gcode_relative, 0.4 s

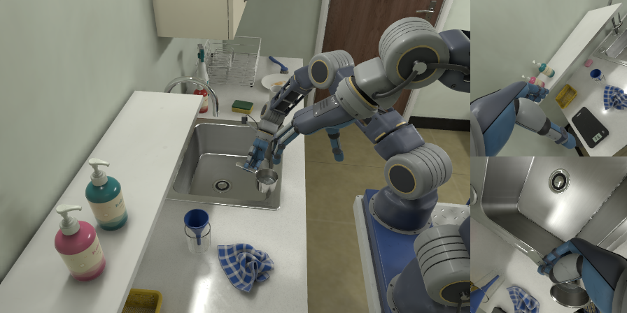R 652 -385 104, 36 91 -22, -1 -23 -97, 0, tips 13 34 103, 17 43 105, 4 43 106, -11 45 102. L 502 106 585, 0 0 -100, -100 0 0, 81, tips 13 10 103, 18 -89 104, 3 -89 105, -11 -90 102. Camera 560 580 966, 10 -76 -64, -99 -13 0

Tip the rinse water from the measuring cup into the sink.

T1 G91 G1 X41.7 Y-82.9 Z-0.8 A-7.1 B-5.9 C-8.4 S0.0
T2 G91 G1 X0.0 Y-0.2 Z0.0
